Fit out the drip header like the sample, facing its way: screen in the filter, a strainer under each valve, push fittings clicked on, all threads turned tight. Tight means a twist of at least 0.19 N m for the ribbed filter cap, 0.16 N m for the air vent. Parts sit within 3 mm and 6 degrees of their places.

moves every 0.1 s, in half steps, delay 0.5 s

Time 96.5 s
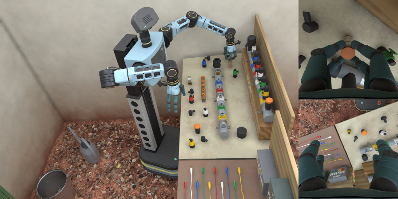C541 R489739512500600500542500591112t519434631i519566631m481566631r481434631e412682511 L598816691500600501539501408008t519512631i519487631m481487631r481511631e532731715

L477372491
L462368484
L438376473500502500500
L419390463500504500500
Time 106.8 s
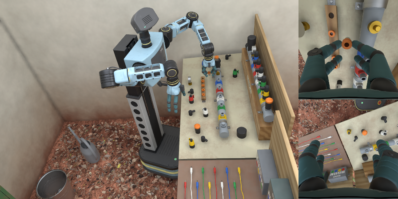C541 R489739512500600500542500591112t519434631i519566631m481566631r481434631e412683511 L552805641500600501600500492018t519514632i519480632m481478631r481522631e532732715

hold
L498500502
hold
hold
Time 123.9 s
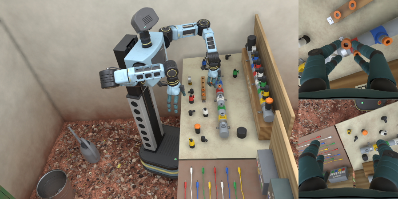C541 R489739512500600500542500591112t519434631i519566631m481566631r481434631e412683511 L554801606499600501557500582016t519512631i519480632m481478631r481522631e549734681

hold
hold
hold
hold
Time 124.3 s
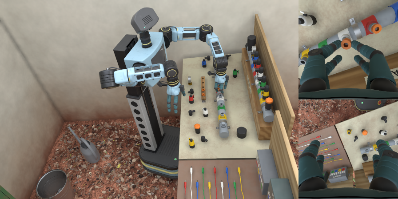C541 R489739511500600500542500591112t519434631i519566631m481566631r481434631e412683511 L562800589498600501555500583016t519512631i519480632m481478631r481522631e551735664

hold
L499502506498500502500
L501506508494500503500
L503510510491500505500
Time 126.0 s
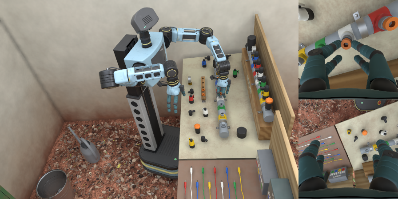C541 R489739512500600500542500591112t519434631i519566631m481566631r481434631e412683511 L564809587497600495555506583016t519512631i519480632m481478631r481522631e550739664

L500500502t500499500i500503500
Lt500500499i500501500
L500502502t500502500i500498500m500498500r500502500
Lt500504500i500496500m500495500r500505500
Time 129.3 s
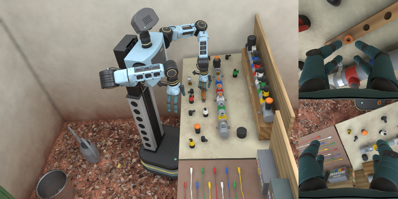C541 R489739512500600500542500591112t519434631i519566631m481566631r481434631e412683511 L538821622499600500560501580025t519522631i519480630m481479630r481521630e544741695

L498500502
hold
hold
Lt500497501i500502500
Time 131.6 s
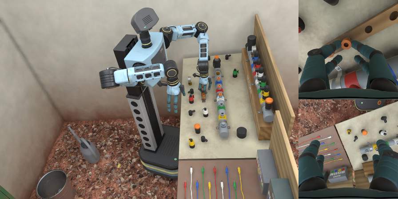C541 R489739512500600500542500591112t519434631i519566631m481566631r481434631e412683511 L538824622500600501560500580016t519512632i519480632m481479631r481522631e544743693

L551450361498496500500
L553458359
L554468357498496498500
L553478359498496498500
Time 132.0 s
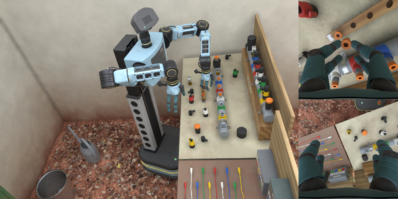C541 R489739512500600500542500591112t519434631i519566631m481566631r481434631e412683511 L542810613500600501559500580016t519512632i519480632m481479631r481522631e548738687

L548496372498496498500
L539510396
L525514432
L514510467
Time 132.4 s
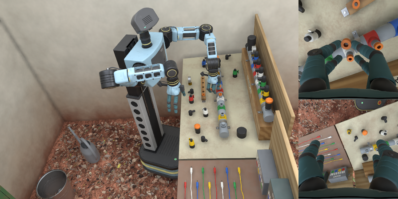C541 R489739512500600500542500591112t519434631i519566631m481566631r481434631e412683511 L551802591499600501558499582016t519512632i519479632m481479631r481522631e551736666

hold
L502502500498498498500
hold
hold
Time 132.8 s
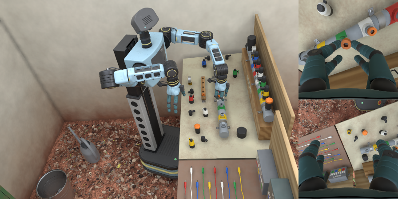C541 R489739511500600500542500591112t519434631i519566631m481566631r481434631e412683511 L559800570499600502556499583016t519512632i519479632m481479631r481522631e547736644

hold
L500500504
L500500504498500500500
L499502506494500501500
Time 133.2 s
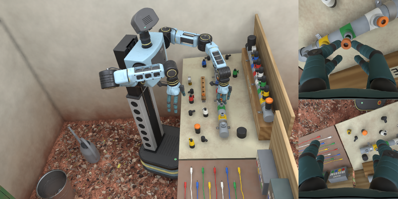C541 R489739512500600500542500591112t519434631i519566631m481566631r481434631e412683511 L561801565500600501556500583016t519512632i519479632m481479631r481522631e545737640

L501506508490500503500
L501508510486500502500
L503512512486500502500
L501516510488500503500
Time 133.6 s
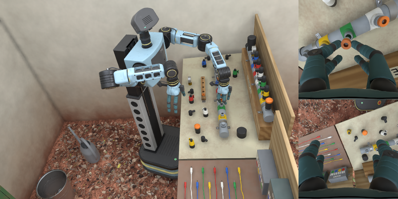C541 R489739511500600500542500591112t519434631i519566631m481566631r481434631e412683511 L561801565500600501555500583016t519512632i519479632m481479631r481522631e545737639

L499520506
L500524504
L498524502
L500524502
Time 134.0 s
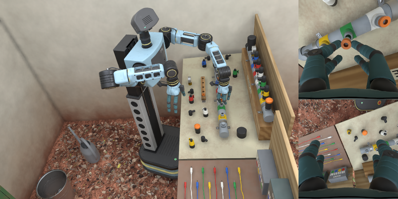C541 R489739511500600500542500591112t519434631i519566631m481566631r481434631e412683511 L561802566499600496555504583016t519512632i519479632m481479631r481522631e546738643

L500524504
hold
hold
L498502502
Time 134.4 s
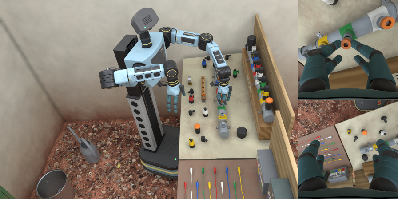C541 R489739512500600500542500591112t519434631i519566631m481566631r481434631e412683511 L561805566498600491555509583016t519512632i519479632m481479631r481522631e547740646

hold
hold
L500500502t500499500i500502500
L500502502t500499500i500499500
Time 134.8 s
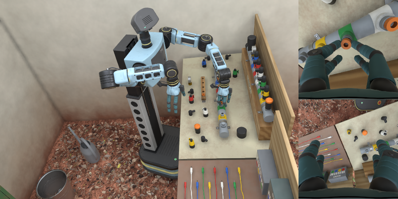C541 R489739511500600500542500591112t519434631i519566631m481566631r481434631e412683511 L561809567498600491555509583016t519512632i519479632m481479631r481522631e546741645

Lt500502500i500498500m500498500r500502500
Lt500504500i500496500m500495500r500505500
Lt500515499i500492499m500491500r500509500
L500496504i500496499m500496500r500504500
L501478510t500508499i500499499m500501500r500499500
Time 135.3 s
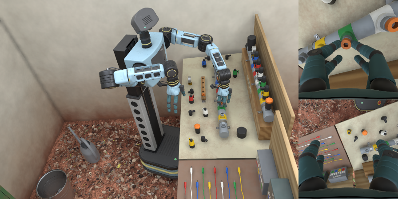C541 R489739511500600500542500591112t519434631i519566631m481566631r481434631e412683511 L561809566498600491555509583016t519512632i519479632m481479631r481522631e546742645

L506456521502500500500m500503500
L521440552t500499500
L537434586504500498500i500501500
L550434616504500498500
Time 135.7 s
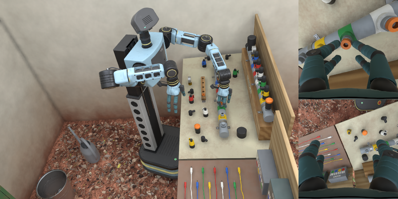C541 R489739512500600500542500591112t519434631i519566631m481566631r481434631e412683511 L561810566498600491555509583026t519518632i519475632m481474631r481526631e546742645

L554438633
L558442639504500500500
L557446641506500501500
L559450641
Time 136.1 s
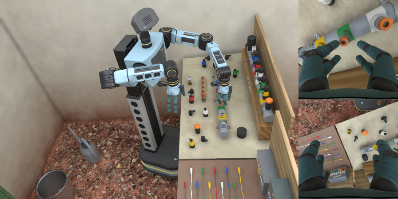C541 R489739511500600500542500591112t519434631i519566631m481566631r481434631e412683511 L562805569498600492555508583036t519526631i519474631m481475631r481526631e547739648

L559454641506500499500e489468599
L561456643e484472595
L561458645506500499500
L561462645
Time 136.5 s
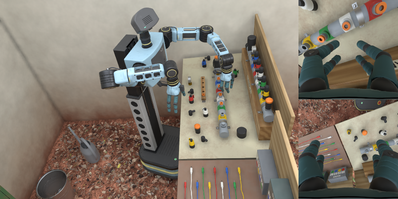C541 R489739512500600500542500591112t519434631i519566631m481566631r481434631e412683511 L571795588499600493555506583034t519525631i519474631m481475631r481525631e551734666

L559470643506500501500
L554482631506500501500
L545496609506500499500
L528502573
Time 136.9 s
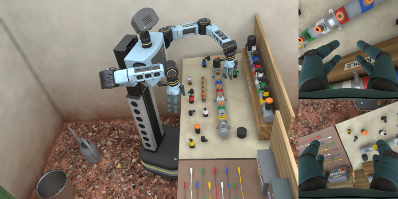C541 R489739512500600500542499591112t519434631i519566631m481566631r481434631e412683511 L580787610499600495555504583034t519525631i519474631m481475631r481525631e550730683

hold
L504500517
hold
hold
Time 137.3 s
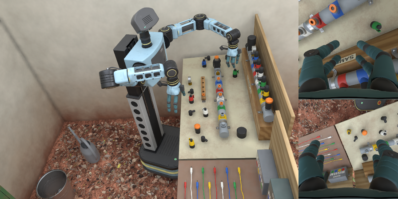C541 R489739512500600500542500591112t519434631i519566631m481566631r481434631e412683511 L590782632499600498555502583034t519525631i519474631m481475631r481525631e545728696

hold
hold
R496502500502502498500
R492506495506502497500
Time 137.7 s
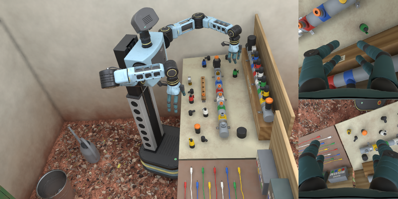C541 R489739512500600500542500591112t519434631i519566631m481566631r481434631e412683511 L594783642500600499555501583034t519525631i519474631m481475631r481525631e543728700

R489514493513504493500e484534480
R487524491519506492500e477552471
R487534493523506490500e474570463
R488546499529506489500e474590457
R495556512536502488500e481608452
R507566529542496486500e493626449 L498500500
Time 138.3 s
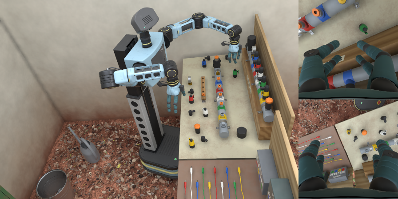C541 R489739512501600501542498591112t519434631i519566631m481566631r481434631e411684511 L594783642500600500555500583034t519525631i519474631m481475631r481525631e543728700

R521572549544490487500e512642449
R537574570546482487500e536652450
R554568592546476487500e565658457
R574560613544470487500e596656466
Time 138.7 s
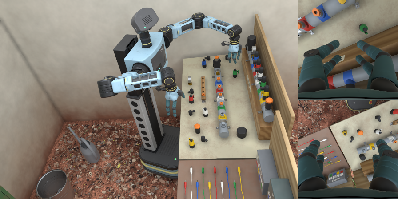C541 R487744510506599513545485588112t519434631i519566631m481566631r481434631e407694505 L594783642500600500555500583034t519525631i519474631m481475631r481525631e543728700

R595548627539468488500e629644478
R612536641531464489500e660620491
R620524656523462490500e682590507
R621514670511460493500e702560528
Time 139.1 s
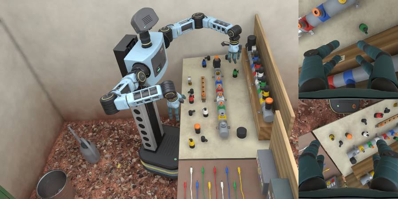C541 R490755517512592537540461583112t519434631i519566631m481566631r481434631e407715497 L594783642500600500555500583034t519525631i519474631m481475631r481525631e543728699

R611510683499458494500e704526544
R594508691485456494500e705492562
R572512689473456493500e691464577
R553516677461458492500e677442593
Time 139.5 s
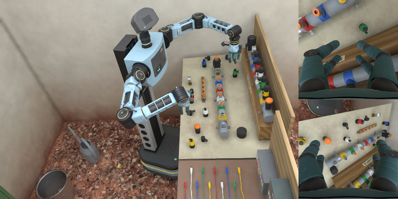C541 R503764536510580559523441577112t519434631i519566631m481566631r481434631e425739493 L594783642500600500555500583034t519525631i519474631m481475631r481525631e543728699

R537522659453460487500e654428603
R526528636447464484500e629422608
R518532611446468482500e603418606
R515532586448474480500e581420603 Le502498496
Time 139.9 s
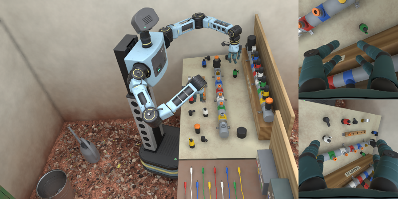C541 R522766564497578562503438578112t519434631i519566631m481566631r481434631e457746498 L594783642500600500555500583034t519525631i519474631m481475631r481525631e543728700

R511530564452478479500e559428591
R511524545458484479500e542438579
R509522529466488482500e529452565
R506516517473492487500e521466552
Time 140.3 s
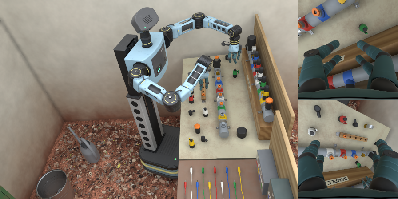C541 R529770590488591540480458589112t519434631i519566631m481566631r481434631e484736514 L594783642500600500555500583034t519525631i519474631m481475631r481525631e543728700

R503510508e511480531
R500504504492496495500
hold
hold
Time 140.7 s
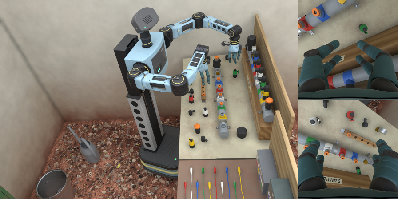C541 R532775602494599512465486593112t519434631i519566631m481566631r481434631e495724530 L594783642500600500555500583034t519525631i519474631m481475631r481525631e543727700

hold
hold
hold
R496498498
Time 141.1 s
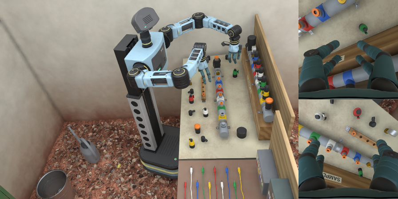C541 R533777604499600500461499592112t519434631i519566631m481566631r481434631e498720536 L594783642500600500555500583034t519525631i519474631m481475631r481525631e543727700

R494498497
hold
R496498500
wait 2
R498504500t500502500i500498500m500498500r500502500
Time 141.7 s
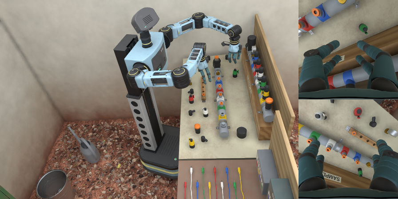C541 R533777604500600500460500592112t519434631i519566631m481566631r481434631e498719536 L594783642500600500555500583034t519525631i519474631m481475631r481525631e543727700

R498508502t500512500i500488500m500488500r500512500
R500516504
R499520506t500511500i500489500m500489500r500511500
R501526508t500511499i500490499m500490499r500510499
R501528508t500511500i500489500m500489500r500511500
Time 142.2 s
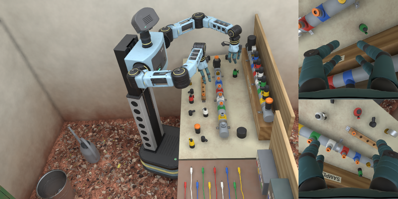C541 R533777604500600500460500592112t519434631i519566631m481566631r481434631e497719536 L594783642500600500555500583034t519525631i519474631m481475631r481525631e543727700

R503532508t500511500i500489500m500489500r500511500
R503536510t500512500i500488500m500488500r500512500
R503538512t500512500i500489500m500489500r500511500
R503538512t500512500i500489500m500489500r500511500
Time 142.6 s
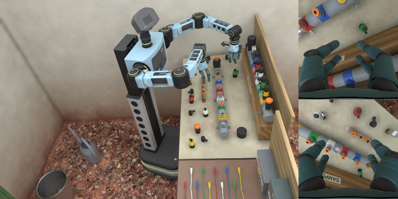C541 R533780605500600500460500592090t519448631i519553632m481553632r481447632e498720537 L594783642500600500555500583034t519525631i519474631m481475631r481525631e543727700

R503538510t500511500i500488500m500488500r500512500
R503540510t500505500i500489500m500489500r500511500
R503540510t500504500i500494500m500494500r500506500
R503540510t500504499i500495499m500495499r500505499
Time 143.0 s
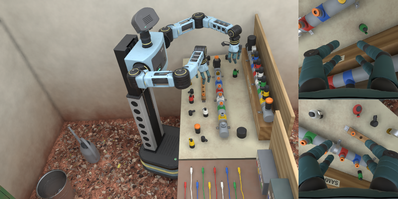C541 R534785607500600500460500592062t519462631i519540631m481540631r481460631e499723539 L594783642500600500555500583034t519525631i519474631m481475631r481525631e543727700

R503540510t500511497i500486496m500486496r500514496
R503540512t500499500i500499500m500499500r500501500
R503540510t500497501
R503538510
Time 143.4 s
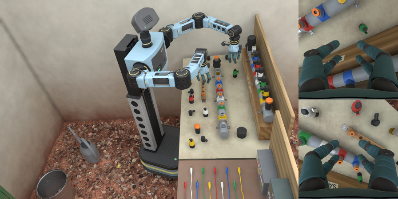C541 R535792609499600500460500592038t519473631i519528632m481528632r481472632e500726541 L594783642500600500555500583034t519525631i519474631m481475631r481525631e543727700

R503538510
R503540508
R501540508
R501538508
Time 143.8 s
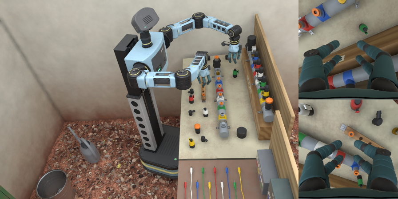C541 R536799610499600500460500592026t519478630i519521630m481521630r481479630e500729544 L594783642500600500555500583034t519525631i519474631m481475631r481525631e543727700

R501536508500502498500
R501536506
R499532506
R500528504
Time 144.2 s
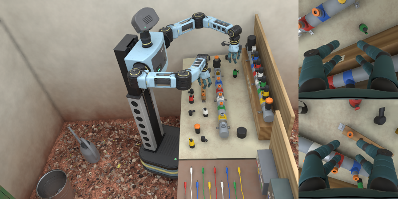C541 R537805612499600500460500592033t519475631i519525631m481525631r481475631e501733546 L594783642500600500555500583034t519525631i519474631m481475631r481525631e543727700

R498524502
R500518502
R498512500
hold
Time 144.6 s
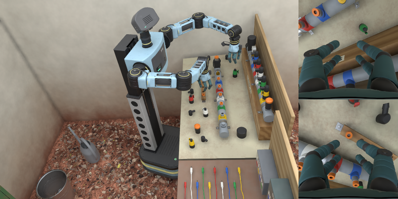C541 R538811614500600500461500592034t519475631i519525631m481525631r481475631e501736549 L594783642500600500555500583034t519525631i519474631m481475631r481525631e543727700

hold
hold
hold
R496512500500498500500t500503499i500496499m500496499r500504499
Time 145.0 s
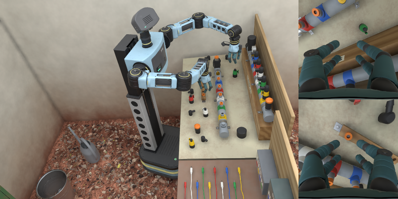C541 R538815614500600500461500592034t519475631i519525631m481525631r481475631e500738550 L594783642500600500555500583034t519525631i519474631m481475631r481525631e543727700

R496528500t500506499i500491498m500491498r500509498
R496542500t500502499i500497499m500497499r500503499
R498548500t500504499i500493498m500493498r500507498
R498544500t500499501i500503501m500503501r500497501
R496536498i500503501m500503501r500497501
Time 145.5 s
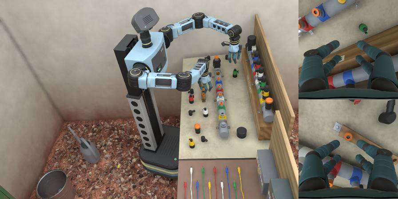C541 R538816614500600500461500592033t519475631i519525631m481525631r481475631e500739551 L594783642500600500555500583034t519525631i519474631m481475631r481525631e543727700

R496522500t500498501
hold
hold
R498500498498500500500
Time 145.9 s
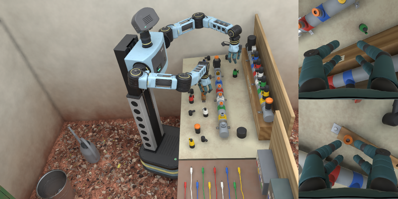C541 R538822614500600500460500592022t519480630i519518630m481518630r481482630e500742552 L594783642500600500555500583034t519525631i519474631m481475631r481525631e543727700

hold
hold
hold
Rt500502501i500498500
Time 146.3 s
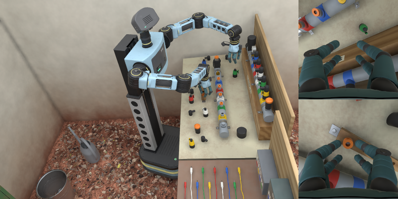C541 R538826614500600500460500592027t519478631i519522631m481522631r481478631e499744553 L594783642500600500555500583034t519525631i519474631m481475631r481525631e543727700

hold
Rt500502501
Rt500504500i500498500
hold
Rt500505499
Rt500504499i500498500
Rt500504499
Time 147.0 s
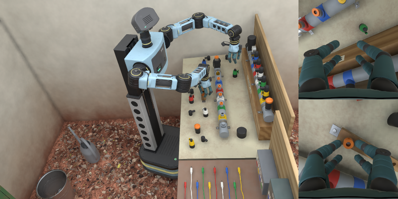C541 R538826614500600499460501592025t519480632i519520631m481522631r481478631e500744554 L594783642500600500555500583034t519525631i519474631m481475631r481525631e543727700

Rt500504500
Ri500498500
Rt500502500
hold
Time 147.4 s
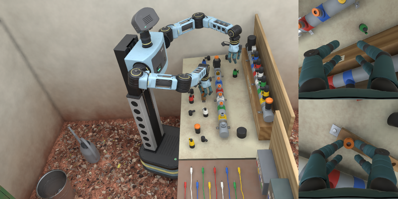C541 R538826614500600499460501592019t519484632i519519631m481522631r481478631e500744554 L594783642500600500555500583034t519525631i519474631m481475631r481525631e543727700

hold
R496482500
R498464498
R502436484
R508416465
R519412434
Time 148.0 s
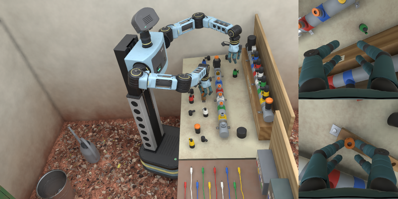C541 R538826614500600499460501592017t519486632i519519631m481522631r481478631e500744554 L594783642500600500555500583034t519525631i519474631m481475631r481525631e543727700

R528416404500502500500
R535430381
R538440369
R541452366500502500500
